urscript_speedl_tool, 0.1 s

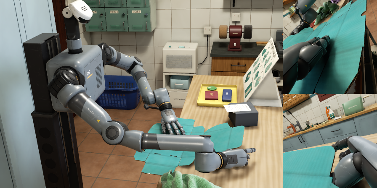R 353 821 1255, 33 48 81, 94 -17 -28, 71, tips 17 -13 122, 29 105 124, 6 44 75, -13 40 67. L 90 889 1530, 9 96 -26, -26 27 93, 32, tips 58 -103 74, 34 -146 93, 6 -157 96, -22 -147 93. Base. Camera 1688, -2 39 92, 100 5 0

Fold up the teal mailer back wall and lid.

speedl(in_tool([0.000, 0.000, 0.000, 0.00, 0.00, 0.00]), a=5) # right
rq_move(67) # right
set_thumb([0.000, 0.000, 0.000]) # right
set_index([0.000, 0.000, 0.000]) # right
set_middle([0.000, 0.000, 0.000]) # right
set_ring([0.000, 0.000, 0.000]) # right
speedl(in_tool([0.000, 0.000, 0.004, 0.00, 0.00, 0.00]), a=5) # left
rq_move(211) # left
set_thumb([0.000, 0.000, 0.000]) # left
set_index([0.000, 0.000, 0.000]) # left
set_middle([0.000, 0.000, 0.000]) # left
set_ring([0.000, 0.000, 0.000]) # left
set_base([0.000, 0.000, 0.00])
